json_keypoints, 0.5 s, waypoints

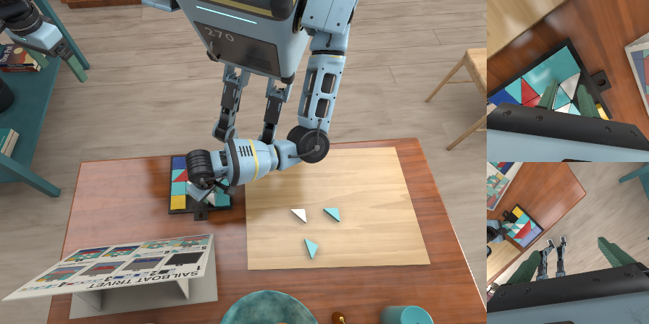R 461 -294 408, 0 0 -100, 0 -100 0, 110. L 500 76 35, 0 1 -100, 96 -29 0, 39. Camera 748 328 918, -40 -20 -89, -41 91 -2
{"right": {"points": [461.1, -293.8, 527.8, 461.1, -228.6, 407.9, 461.2, -358.6, 407.7]}, "left": {"points": [500.2, 75.4, 155.0, 528.3, 67.5, 35.0, 472.3, 84.5, 35.0]}}

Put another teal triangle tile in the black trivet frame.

{"right": {"points": [460.9, -293.8, 527.9, 460.7, -228.7, 407.9, 461.2, -358.7, 407.8]}, "left": {"points": [499.9, 80.9, 173.0, 529.4, 73.1, 52.8, 469.8, 91.7, 53.2]}}
